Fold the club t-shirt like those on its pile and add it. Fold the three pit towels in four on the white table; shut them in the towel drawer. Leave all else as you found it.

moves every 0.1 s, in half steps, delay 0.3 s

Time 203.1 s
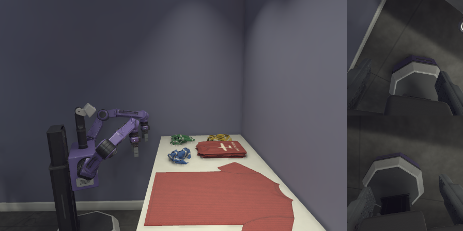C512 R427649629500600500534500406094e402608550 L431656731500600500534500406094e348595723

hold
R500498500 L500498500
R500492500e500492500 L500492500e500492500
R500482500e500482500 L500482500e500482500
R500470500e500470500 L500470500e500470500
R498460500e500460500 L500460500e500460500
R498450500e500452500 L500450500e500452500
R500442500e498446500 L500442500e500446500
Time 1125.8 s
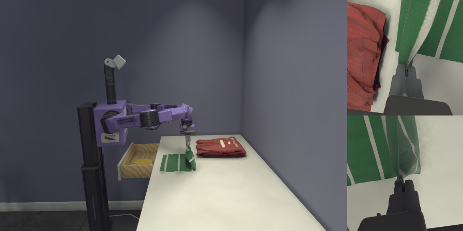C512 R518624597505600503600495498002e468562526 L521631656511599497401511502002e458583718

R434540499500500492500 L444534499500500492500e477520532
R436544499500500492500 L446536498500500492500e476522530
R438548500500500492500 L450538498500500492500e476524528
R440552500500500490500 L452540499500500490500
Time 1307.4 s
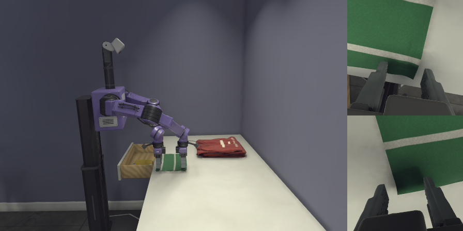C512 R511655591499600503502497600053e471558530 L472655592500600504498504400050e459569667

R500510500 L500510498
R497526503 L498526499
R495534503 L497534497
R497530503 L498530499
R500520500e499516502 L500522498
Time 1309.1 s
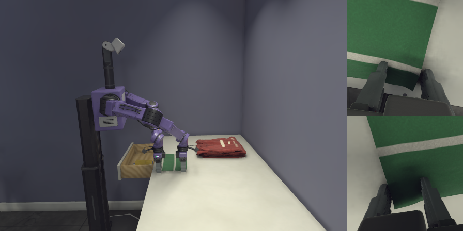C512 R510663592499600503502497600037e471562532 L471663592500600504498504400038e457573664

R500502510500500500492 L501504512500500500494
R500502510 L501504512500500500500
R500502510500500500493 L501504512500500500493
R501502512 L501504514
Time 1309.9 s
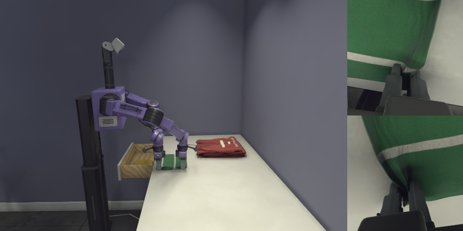C512 R510663596499600503502497600010e473562534 L471663595500600503498503400012e459573668

L502504508500500500495
L499504506
hold
hold
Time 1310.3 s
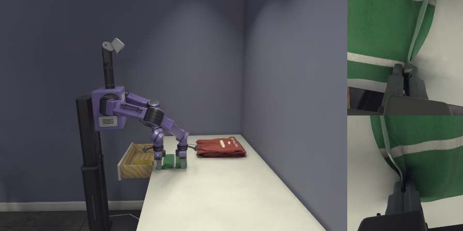C512 R510663597499600503502497600004e473562536 L471663597500600503498503400011e459572670

hold
R502490508 L502492508
R501476514498500499500 L501476514498500500500
R502456526496500499500 L502458526496500501500e516474543
R500444535 L503444536e519466553
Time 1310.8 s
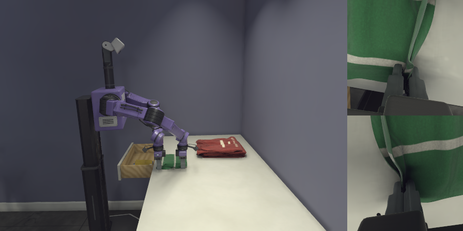C512 R510663597499600503502497600004e473562536 L471663597500600503498503400011e459572670

R499438546496500501500 L501440547496500501500e518462566
R498440550496500501500 L502440553e516456566
R499446556 L502446559498500500500e512456569
R500452560 L501450564e508462568
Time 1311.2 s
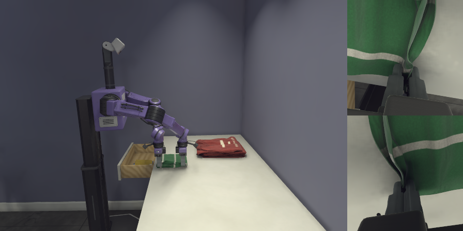C512 R510657601500600502502498600004e474559538 L472658601500600502498502400011e462569676

R499456566 L500456568e503464573
R499460566 L500462568e499468572
R499470556 L502470559
R500480541 L500478543
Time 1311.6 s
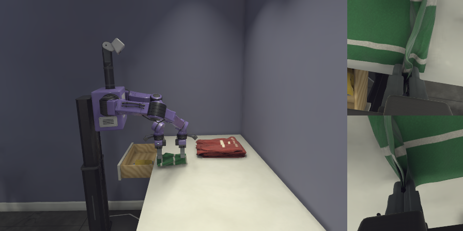C512 R510648610500600500502500600004e477555543 L472648610500600500498500400011e464561688

R500488525 L500488525
hold
hold
R500500500
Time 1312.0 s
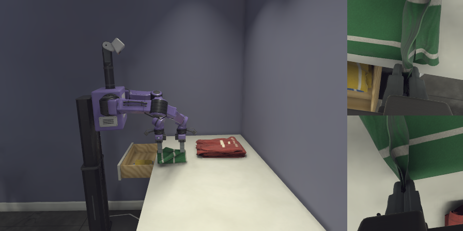C512 R510642619500600500502500600004e479553550 L472642620500600500498500400011e464557698

hold
hold
hold
hold
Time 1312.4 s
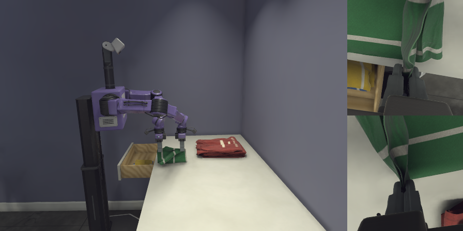C512 R510642621500600500502500600004e479552551 L472642622500600500498500400011e464556699

hold
L500500500
R501502494e499504494 L501502494
R499506480e495506481 L500508482
R500514459e492510467 L499514461
R499524436e486510450 L498524441
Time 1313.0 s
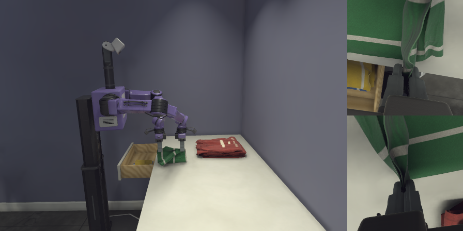C512 R510642621500600500502500600004e479552551 L472642622500600500498500400011e464556699

R500534422e483514445 L498532424e501534428
R499542416e480516443 L499542418e497540418
R499548420e480520449 L497548418e491546420
R499556426e482524457 L498554422e485546421
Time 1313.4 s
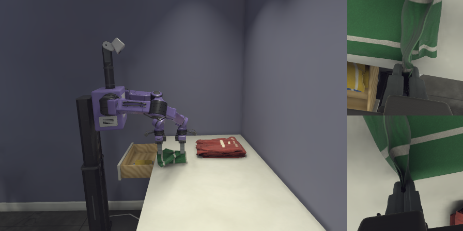C512 R510644614500600500502500600004e478554546 L472645615499600500498500400011e464558694

R500556438e484526467 L496556433e481546430
R501550452 L498550449
R499536469 L500536465
L500520482
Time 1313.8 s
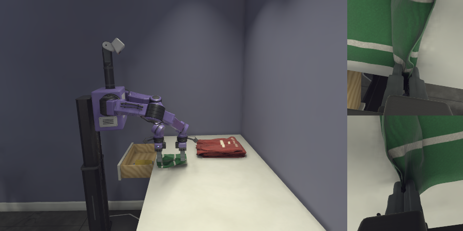C512 R510653601499600500502500600004e475557537 L472653602499600501498501400011e463565680

R499508494
hold
hold
hold
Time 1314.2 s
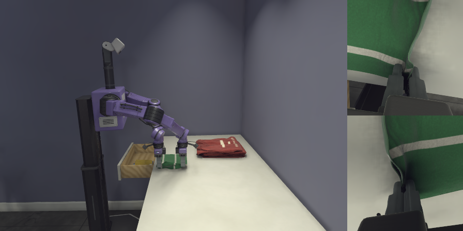C512 R510658596500600500502500600004e473560534 L472659596500600500498500400011e460570672

R501488512 L500490510
R500476525 L500476525
R500462543 L502462543
R499452556 L501452557e517466562
R499446564498500500500 L501448564498500500500e515462572
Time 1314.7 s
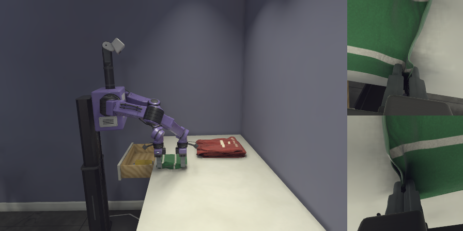C512 R510659595500600500502500600004e473560534 L472659596500600500498500400011e461570672

R499446566496500499500 L499446566496500501500e511466580
R499446566494500499500 L502446567494500501500
R500450568494500499500 L502448569492500502500
R501456572492500502500e517482564 L501458574492500500500
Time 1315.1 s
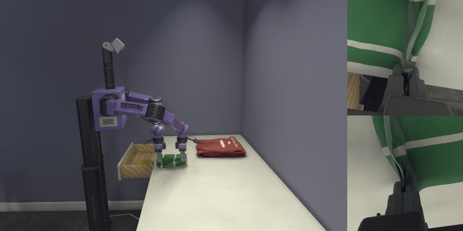C512 R510651604500600500502500600004e475556539 L472651604500600499498499400011e463564682

R501466574492500500500e514490569 L500466576490500500500
R500480578490500500500e513500581 L500482578486500501500
R500494578487500499500 L501494580482500500500
R499508581485500499500 L501508580478500501500e456518615
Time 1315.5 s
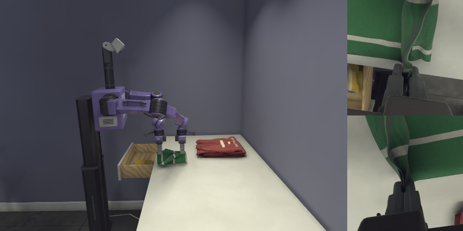C512 R510643615500600496502504600004e478552548 L472643616500600495498495400011e464558696

R500514578487500499500 L500514576478500501500e447526613
R499518564490500500500 L498518562482500500500
R499516546492500500500 L499516546485500499500
R499512523 L500512525
